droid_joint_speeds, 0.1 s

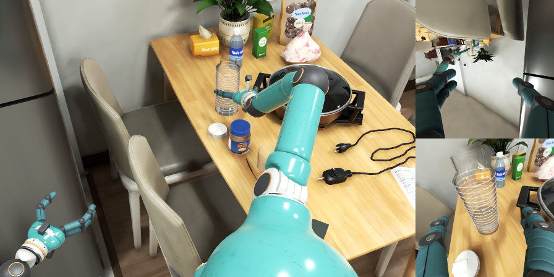R joints 59 117 -94 92 -7 -32 -113, 383 -828 907, 55 -72 -42, -82 -56 -13, 126, tips 0 -75 146, 12 74 147, -12 74 147. L joints 69 24 -27 75 -67 53 17, 583 -103 984, 5 -100 -6, 99 4 13, 101, tips 0 59 145, 12 -59 147, -12 -59 147. Torso joints 423. Camera -60 474 1955, 29 -67 -68, -92 -39 0

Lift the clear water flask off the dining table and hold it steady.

[-0.02, -0.17, 0.07, -0.15, 0.00, -0.26, -0.34, 0.00, 0.000, 0.000, 0.000, 0.000, 0.000, 0.000, 0.000, 0.000, 0.000, 0.00, 0.00, 0.00, -0.01, 0.00, 0.01, -0.01, 0.20, 0.000, 0.000, 0.000, 0.000, 0.000, 0.000, 0.000, 0.000, 0.000, 0.000]
